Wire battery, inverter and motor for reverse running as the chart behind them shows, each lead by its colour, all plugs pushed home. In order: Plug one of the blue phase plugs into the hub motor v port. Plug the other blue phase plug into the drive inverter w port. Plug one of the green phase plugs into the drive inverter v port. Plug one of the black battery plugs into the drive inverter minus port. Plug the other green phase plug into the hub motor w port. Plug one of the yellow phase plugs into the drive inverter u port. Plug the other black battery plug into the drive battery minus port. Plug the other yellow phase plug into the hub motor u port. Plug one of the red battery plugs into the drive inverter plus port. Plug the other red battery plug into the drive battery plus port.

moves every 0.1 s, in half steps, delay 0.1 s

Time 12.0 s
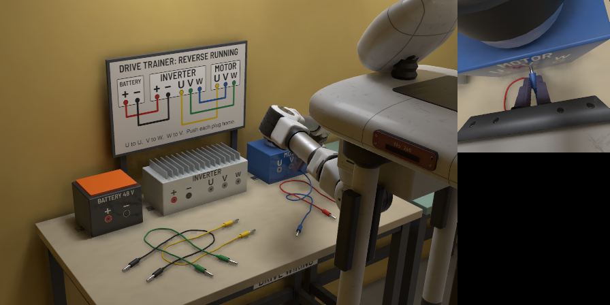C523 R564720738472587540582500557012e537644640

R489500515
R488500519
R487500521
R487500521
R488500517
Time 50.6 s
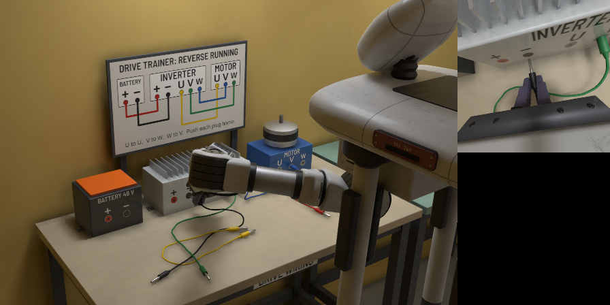C523 R477721673472587541582500557013e491643562

R493500510
R493500510
R494500508
R494500508
R493500510
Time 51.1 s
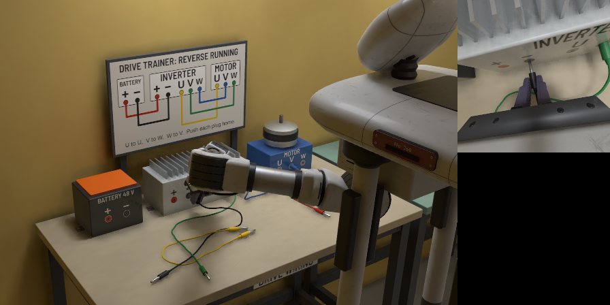C523 R476721675472586542582500557013e491644564

R493500510
R493500510
R491500511
R490500513
R491500511
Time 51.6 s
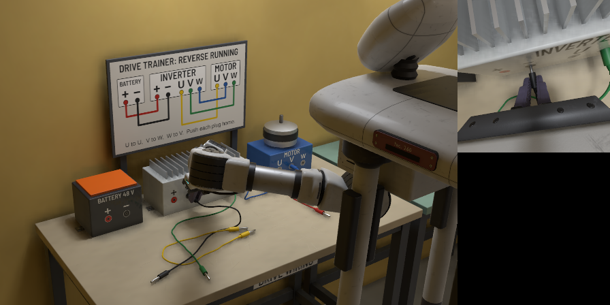C523 R474721678472587541583500557013e491645566

R491500511
R489500515
R488500517
R486502518
R488500517
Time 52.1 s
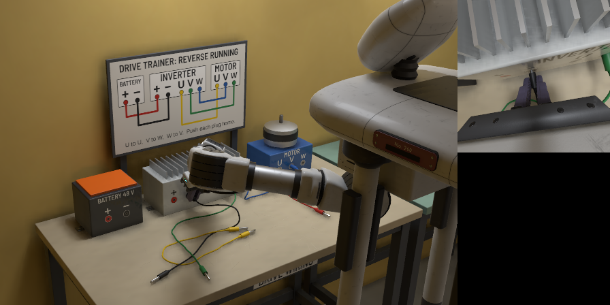C523 R473721680472587541582500557013e491645568

R489500515
hold
hold
R495500507502500501519
R497500501
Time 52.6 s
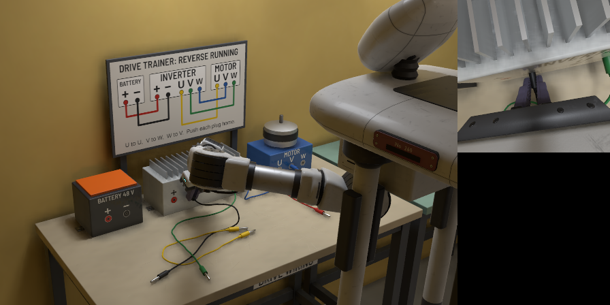C523 R472721680473587541582500557013e491645569

hold
hold
hold
hold
hold
hold
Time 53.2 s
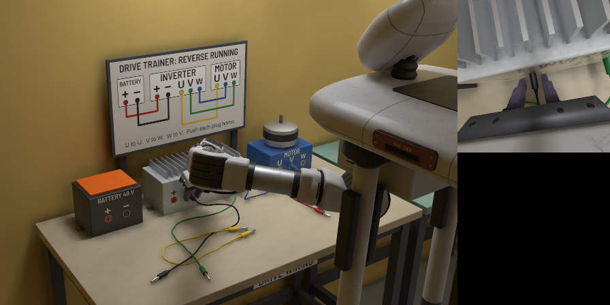C523 R472721680472587541582500557032e491646569

R505486493
R510470487
R512458477499508502500
R513456469499516502500
R511466463500532500500
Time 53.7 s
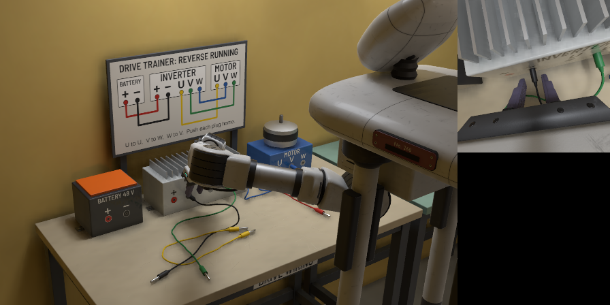C523 R475713676474587543586501552032e491640563

R510480461501546498500
R508492456501558498500
R508498451500566500500
R507500449500568500500
R507500449500568500500
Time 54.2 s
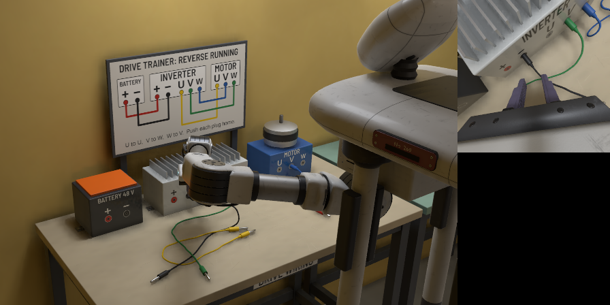C523 R477710663499587550600500501032e492646545

R507500449500570500500
R508500447500570500500
R506502444500568500500
R506502444500568500500
R506502444500570500500
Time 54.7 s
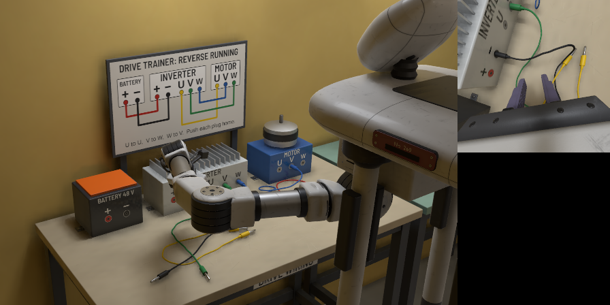C523 R479710650526587543585500447032e492656539

R505502443498570499500
R505502443498568499500
R505502443497568501500
R505502443499570502500
R503500442499570502500
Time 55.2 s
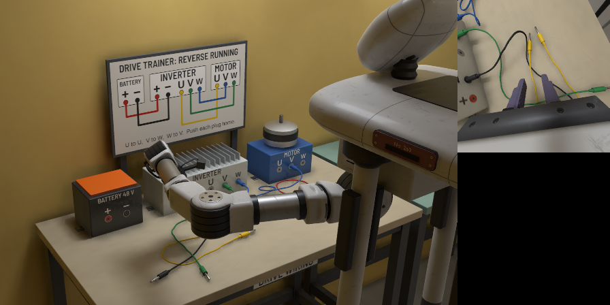C523 R481710635547587519537500407032e492660541

R502500440497568501500
R501502442497568501500
R501502442498570499500e497462512
R501502442498570499500e501430509
R501498442499568502500e503420508
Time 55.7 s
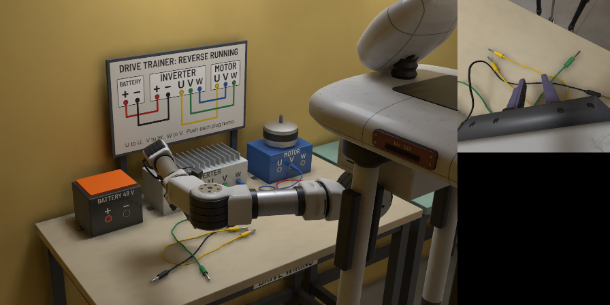C523 R482710619549586487474501404032e491657544

R501500442500568500500e505442504
R498502445500568500500e504470495
R498504449500566500500e505472493
R498510458500560500500e507466494
R497514466500550500500e506474496
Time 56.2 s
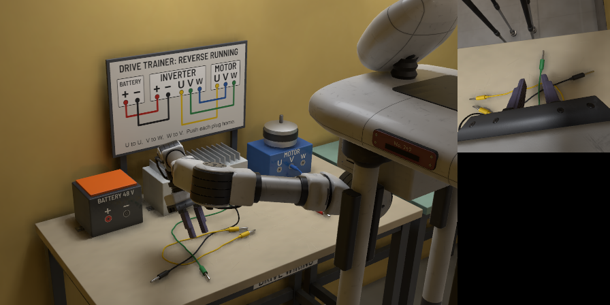C523 R482711604530587460419500441032e493641543

R499514478500534500500
R499508487500520500500
R501504494500510500500
hold
hold
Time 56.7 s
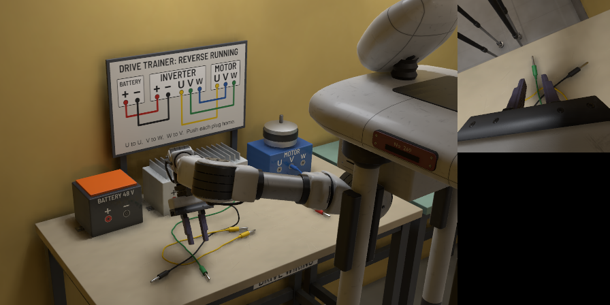C523 R482714600522587455410500457032e493639542

hold
R502514494
R505532487499500502500
R509552480
R512562477500500500500
R511558479
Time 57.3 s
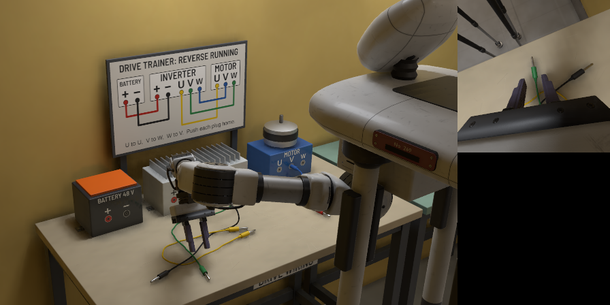C523 R483722597521587455410499457032e493644540

R510548482
R505532487
R503518493
R502508496
hold
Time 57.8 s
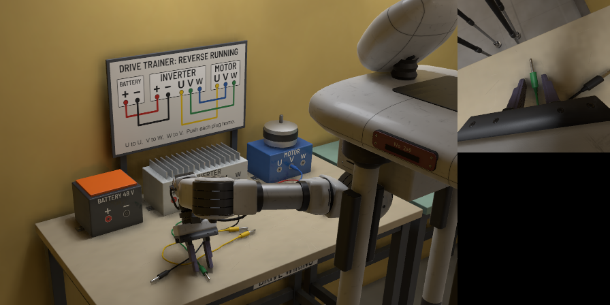C523 R485731593521587455410500457032e493648538

hold
R500500500500500500468
hold
hold
hold
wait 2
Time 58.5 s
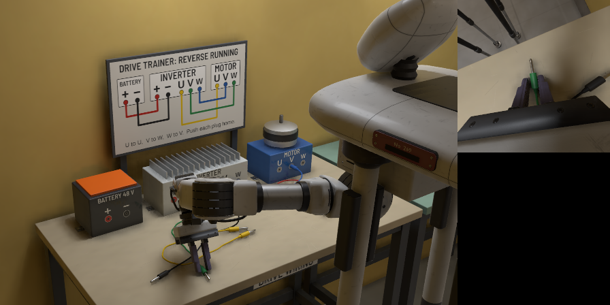C523 R485732593521587455410500457014e493648538

hold
hold
R501482503
R502462505500498500500
R513434516500486500500
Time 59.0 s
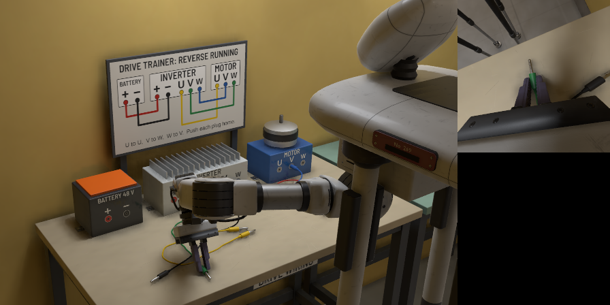C523 R485729594521587455410500457012e494646538

R527414533500474500500
R546410556498458499500
R563418577498442499500
R574436592500434500500e498472534
R581454602501430498500e498478534
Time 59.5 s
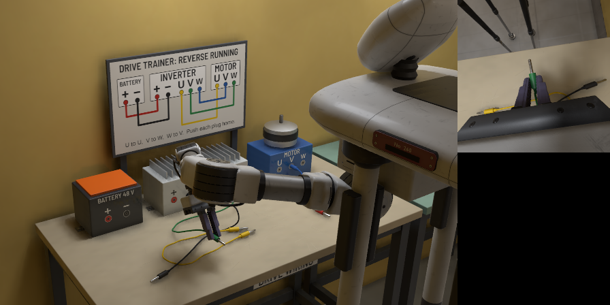C523 R495710605533587463427499432012e494638541

R583472605501428498500e497488533
R583488607501428498500e497494533
R582498609501428498500e497492532
R582500609503428499500e499490532
R582500609502428501500e502482536
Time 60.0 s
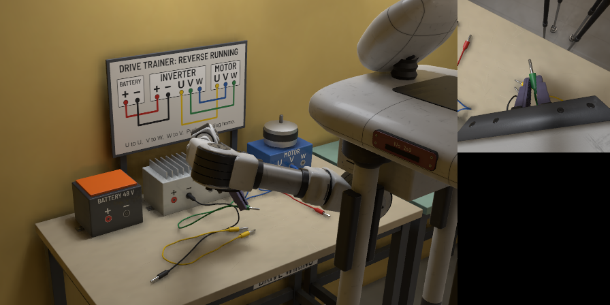C523 R518703636550587494489499401012e493633552

R580500608500428500500e505472544
R578502607501428498500e507472549
R578502607503428499500e507480555
R578500607502428501500e506492563
R578500607502428501500e516478581
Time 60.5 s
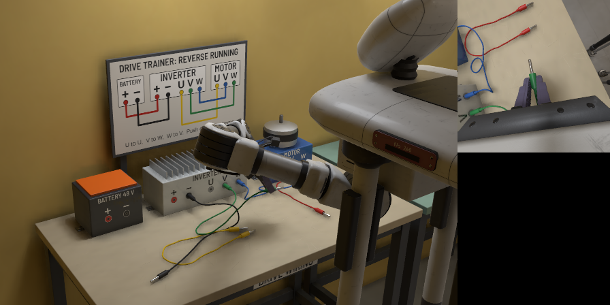C523 R537703662544587522547499411012e495628563

R577502605502430501500e542436601
R572502600502432501500
R567500592502436501500e585412612
R560498584502442501500e569456599
R557500581502444501500e555494595
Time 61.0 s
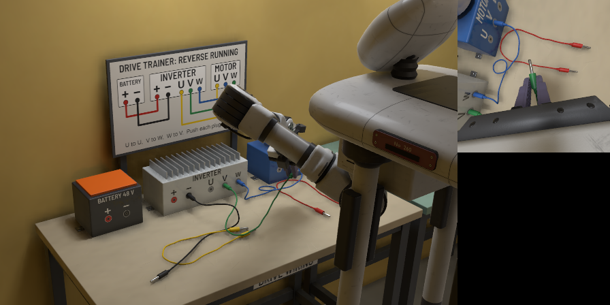C523 R558703692520587545592500461012e510611596

R564500590502438501500e548530607
R572500602501432503500e549564621
R574500606501430503500e558592629
R568506601502430501500e576596624
R555516591502434501500e595574608
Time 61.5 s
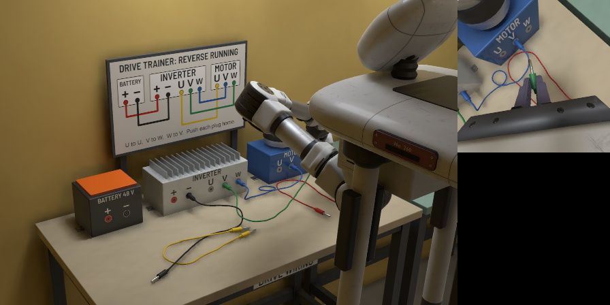C523 R573702714494587549599500512012e521623620

R539530582501442503500
R520546571501458503500
R502560562501472503500
R489562547
R483554534502496501500
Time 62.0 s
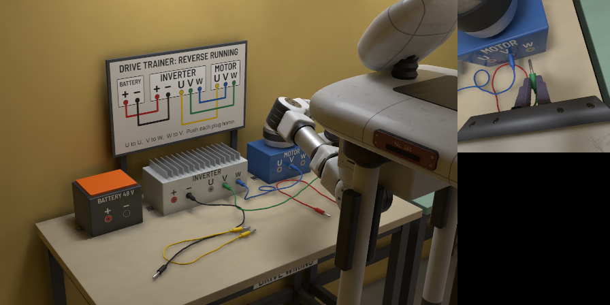C523 R582713736472587541583500556012e544642643

R484538522
R491522511
R496510505
hold
hold
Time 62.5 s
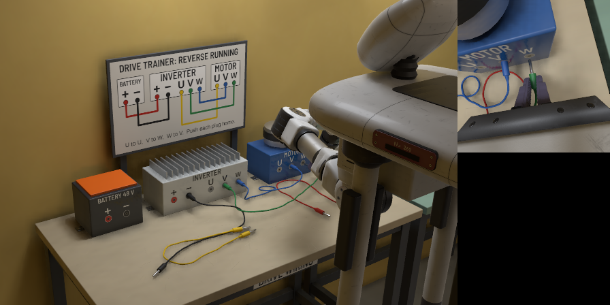C523 R579720741472587541582500557012e545646644

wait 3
R501498503
R499496506
R496496509
R493498510
R493500510
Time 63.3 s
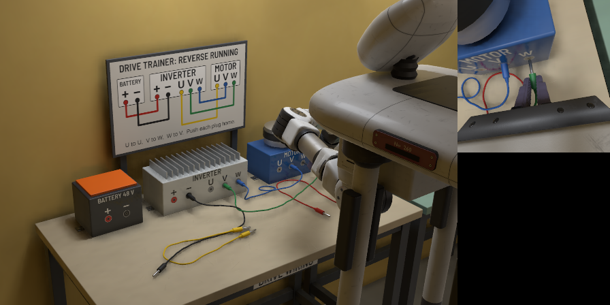C523 R578719742472587541582500557012e546647645

R494500508
R493500510
R493498510
R493500510
R493500510
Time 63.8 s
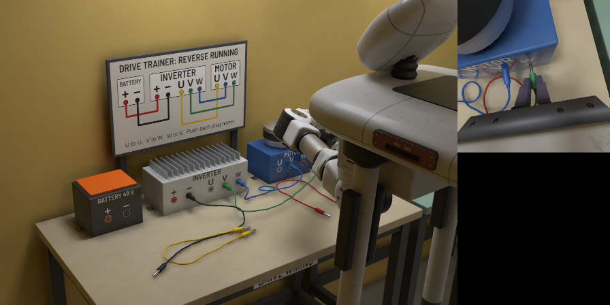C523 R577720744472587541582500557012e547647645

R493498512
R490498513
R489498515
R490498513
R488498517
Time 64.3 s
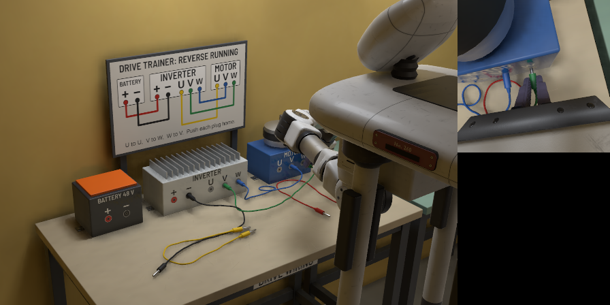C523 R575720746473587540582500557012e548649646

R488498519
R484498522
R484498522
R488498517
hold
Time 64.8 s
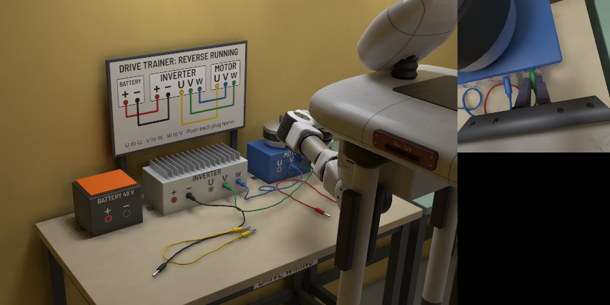C523 R574720748473588540582500557012e549650646

hold
hold
R491498511
R490498513
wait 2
R494498508506500502520
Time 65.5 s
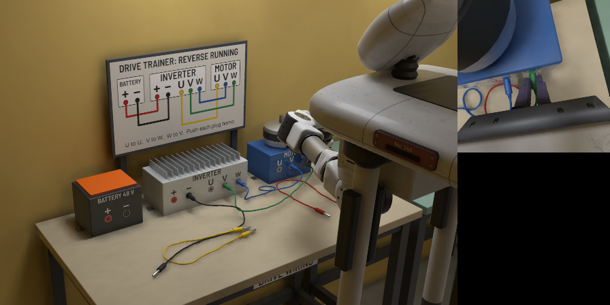C523 R574720748473588540582500557012e550650646

R497498503
R497498501
hold
hold
hold
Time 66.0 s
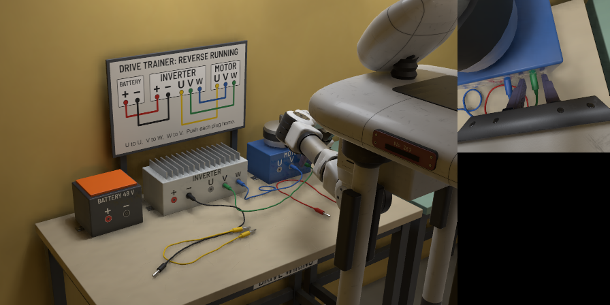C523 R573720749472587541582499557032e549649646

R500500500
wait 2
R505486493
R508472486
R507462475500504500500
R499460462500510500500
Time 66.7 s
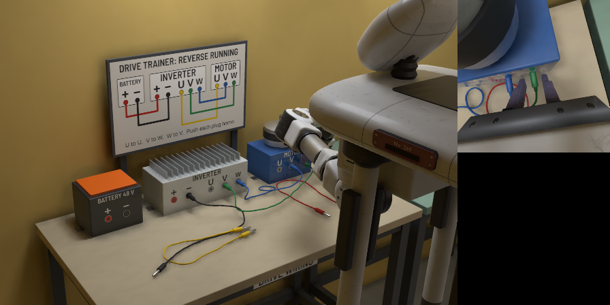C523 R575716747472586542583499556032e546645644

R481470448498522499500
R462482436498532499500
R442492423500540500500
R431498412500546500500
R427498406498548499500
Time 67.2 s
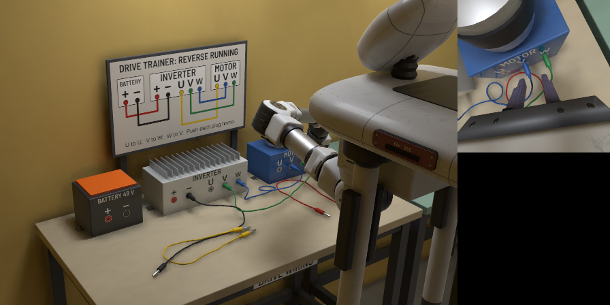C523 R568710732481586547593500537032e528638633

R428498404499548497500
R427500406499548497500
R427500406498548499500
R426500403500548500500
R426500403501548498500
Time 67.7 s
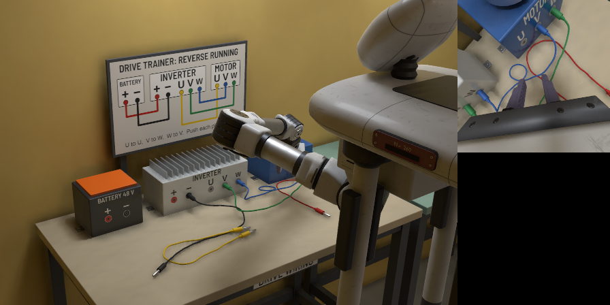C523 R548710707503587550600500493032e503634602

R425500405501548498500
R425500405500548500500
R425500405500548500500
R425500405498550499500
R423502404498550499500
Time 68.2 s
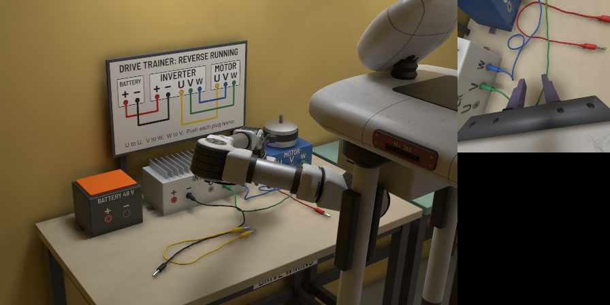C523 R527710678526587543585501448032e490645563

R424502402500548500500
R427502406500548500500
R431506412498548499500
R442512427498542499500
R455518442500534500500
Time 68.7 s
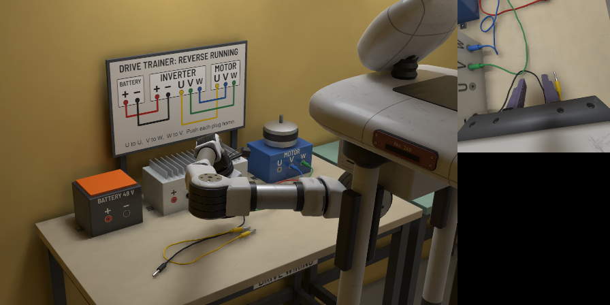C523 R508711653541587528555500417032e491655546

R469516461500524500500
R482510477498516499500
R491504490
R497502497
hold
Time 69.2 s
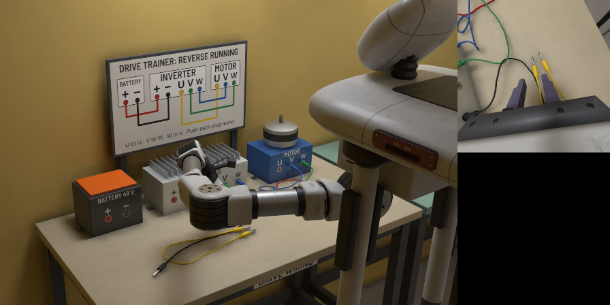C523 R502713645546587520541500409032e491657544

hold
R506512502499500502496
R512526503498498504500
R521546507498498506500
R527558509498498506500
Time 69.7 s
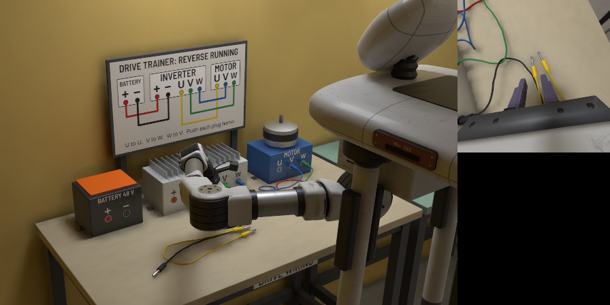C523 R504717646544588520542500409028e491658544

R526558511498498504500
R520546509
R513530505
R507518503
R504508502
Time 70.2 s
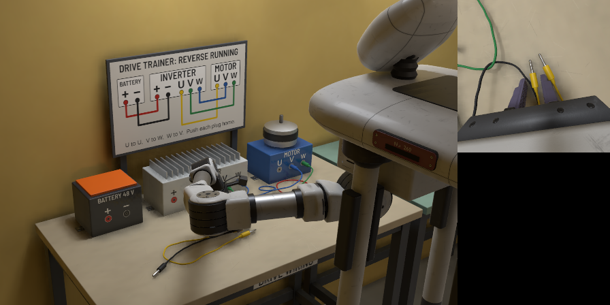C523 R509730648542589519543500410028e491663547

hold
hold
R498500499500500500488
hold
R500500500
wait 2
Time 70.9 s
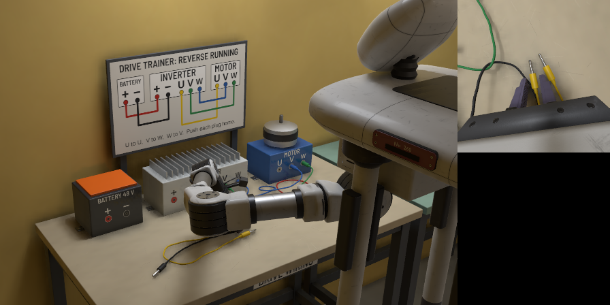C523 R509730648542589519543500410016e491663547

hold
hold
R500502500
R500504500500500500484
R500504500
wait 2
